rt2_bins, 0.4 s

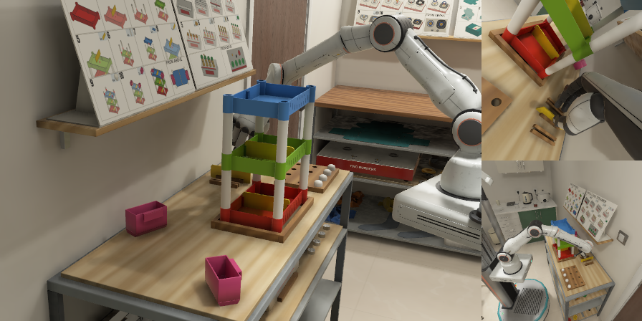R 721 213 103, 32 10 -94, -37 93 -3, 17, tips 21 47 176, 34 85 178, 9 86 178, -14 57 94, -30 56 85. Base. Camera -497 1471 667, 66 -68 -31, -71 -71 3

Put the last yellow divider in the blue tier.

0 129 129 118 128 129 129 223 128 128 128 128 128 128 128 128 128 128 128 128 128 128 128 128 128 128
